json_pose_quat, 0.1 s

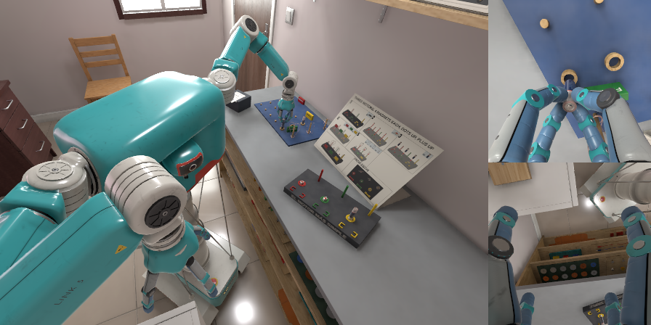R 339 -247 324, 0 0 -100, 0 100 0, 126, tips 0 -73 123, 72 0 123, 0 72 123, -72 0 123. L 158 654 73, -1 0 -100, 22 97 0, 10, tips 0 12 123, 12 0 123, 0 -12 123, -12 0 123. Base. Camera 516 -326 745, -37 61 -70, 85 53 2
{"right": {"position": [0.339, -0.247, 0.324], "rotation": [0.001, 0.000, -1.000, 0.000], "gripper": 0.126, "thumb": [0.000, -0.073, 0.123], "index": [0.072, 0.000, 0.123], "middle": [0.000, 0.072, 0.123], "ring": [-0.072, 0.000, 0.123]}, "left": {"position": [0.158, 0.654, 0.073], "rotation": [0.004, -0.113, -0.994, -0.001], "gripper": 0.010, "thumb": [0.000, 0.012, 0.123], "index": [0.012, 0.000, 0.123], "middle": [0.000, -0.012, 0.123], "ring": [-0.012, 0.000, 0.123]}, "base": [0.000, 0.000, 0.000]}

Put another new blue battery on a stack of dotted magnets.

{"right": {"rotation": [0.002, 0.000, -1.000, 0.000]}, "left": {"position": [0.174, 0.646, 0.105], "gripper": 0.000, "thumb": [0.000, 0.007, 0.121], "index": [0.004, 0.000, 0.120], "middle": [0.000, -0.005, 0.120], "ring": [-0.004, 0.000, 0.120]}}
